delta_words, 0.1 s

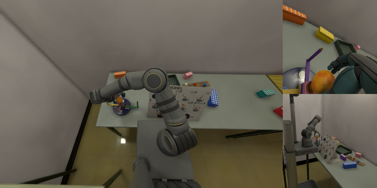R -162 609 322, -1 100 0, 69 0 72, 58, tips 13 4 105, 17 75 105, 3 75 106. Base. Camera 752, 0 86 52, 100 0 0

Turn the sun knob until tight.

R near 1 ccw 34 open 1t500500500i500500500m500500500 B500500500
